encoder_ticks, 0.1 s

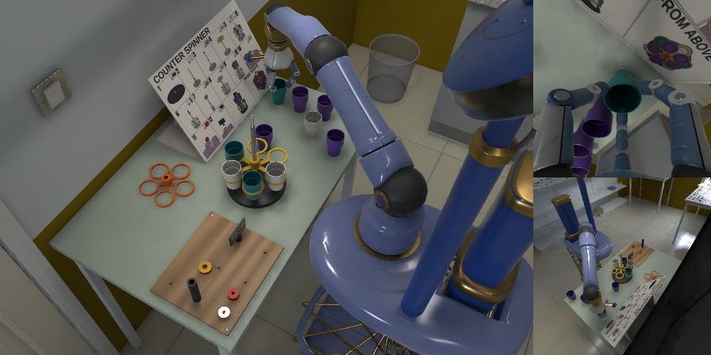R joints 29 58 -14 56 13 67 42, 564 -354 74, 0 0 -100, 12 -99 0, 46, tips 0 -30 146, 27 16 146, -27 15 146. Torso joints 529. Base. Camera -34 688 1156, 32 -52 -79, -86 -50 -2
2373,2710,1885,2681,2199,2815,2522,46,0,-30,146,27,16,146,-27,15,146,529,0,0,2048

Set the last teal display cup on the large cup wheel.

2371,2697,1884,2688,2197,2821,2523,31,0,-23,144,18,10,143,-17,9,143,529,0,0,2048
